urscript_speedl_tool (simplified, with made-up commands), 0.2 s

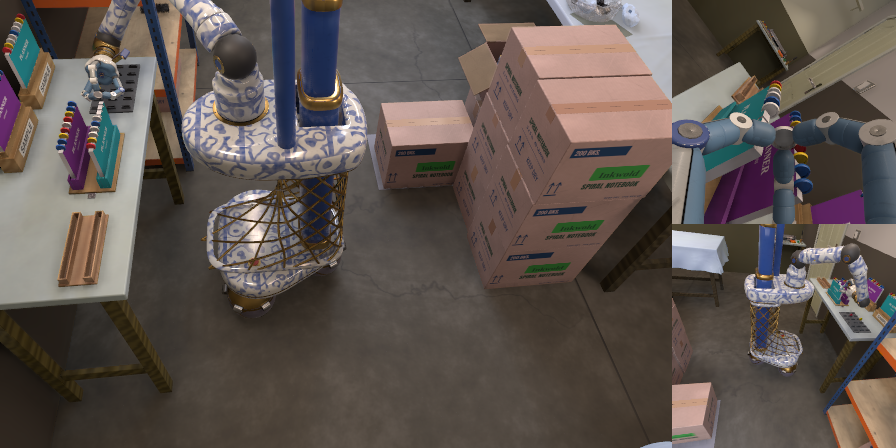R -608 980 1140, 15 1 -99, -87 -47 -13, 17, tips 0 -17 132, 15 8 132, -15 8 132. Base. Camera 1915, 4 80 59, 100 -6 0

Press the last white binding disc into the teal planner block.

speedl(in_tool([-0.030, -0.015, 0.040, 0.00, 0.00, 0.00]), a=5)
rq_move(250)
set_thumb([0.000, 0.000, 0.000])
set_index([0.000, 0.000, 0.000])
set_middle([0.000, 0.000, 0.000])
set_base([0.000, 0.000, 0.00])
